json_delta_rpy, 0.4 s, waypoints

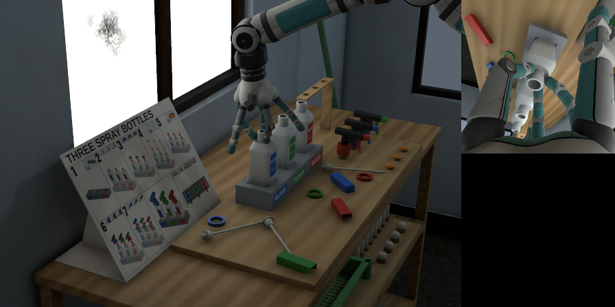R 681 105 196, -11 -9 -99, 80 -59 -4, 27, tips 0 -22 147, 98 -32 141, 11 15 146, -14 19 147, -94 -30 144. Base. Camera -51 1645 882, 43 -81 -40, -88 -47 1

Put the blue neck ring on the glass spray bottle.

{"arm": {"position": {"x": 0.1, "y": 0.5, "z": 4.7}, "rotation": {"roll": -0.4, "pitch": 0.3, "yaw": 0.0}, "grip": 0.25, "thumb": {"thumb_x": 0.0, "thumb_y": -6.6, "thumb_z": -0.5}, "index": {"index_x": 12.4, "index_y": -3.9, "index_z": -9.8}, "middle": {"middle_x": 6.2, "middle_y": 8.0, "middle_z": 0.9}, "ring": {"ring_x": -2.9, "ring_y": 4.4, "ring_z": -0.4}, "little": {"little_x": -17.7, "little_y": -5.7, "little_z": -13.3}}, "base": {"forward": -0.2, "left": -0.7, "turn_left": 0.0}}
